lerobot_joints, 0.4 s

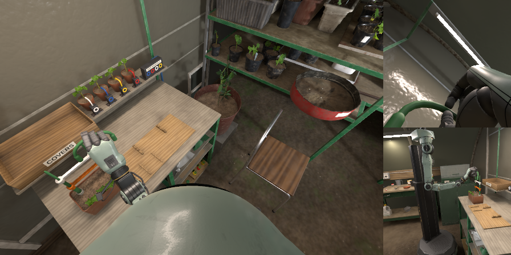R joints -46 -12 108 10 30 -9, 450 378 389, 74 67 -1, 4 -3 100, 0, tips 22 43 128, 25 66 130, 8 52 79, -13 46 71. Torso joints 779. Base. Camera 103 1 929, 58 1 -81, 1 -100 0
{"j1.pos": -46.0, "j2.pos": -11.7, "j3.pos": 108.2, "j4.pos": 9.8, "j5.pos": 30.2, "j6.pos": -8.8, "grip.pos": 0, "thumb_x.pos": 21.9, "thumb_y.pos": 42.5, "thumb_z.pos": 128.0, "index_x.pos": 24.8, "index_y.pos": 66.4, "index_z.pos": 130.3, "middle_x.pos": 7.9, "middle_y.pos": 52.1, "middle_z.pos": 78.7, "ring_x.pos": -13.1, "ring_y.pos": 45.6, "ring_z.pos": 70.8, "t1.pos": 778.7, "forward.pos": 0.0, "left.pos": 0.0, "turn_left.pos": 0.0}

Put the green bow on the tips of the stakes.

{"j1.pos": -53.6, "j2.pos": -5.6, "j3.pos": 106.5, "j4.pos": 8.0, "j5.pos": 31.4, "j6.pos": -6.5, "grip.pos": 0, "thumb_x.pos": 23.4, "thumb_y.pos": 51.9, "thumb_z.pos": 123.4, "index_x.pos": 26.2, "index_y.pos": 57.0, "index_z.pos": 124.8, "middle_x.pos": 7.8, "middle_y.pos": 52.2, "middle_z.pos": 79.3, "ring_x.pos": -13.2, "ring_y.pos": 45.5, "ring_z.pos": 70.8, "t1.pos": 778.7, "forward.pos": 0.0, "left.pos": 0.0, "turn_left.pos": 0.0}
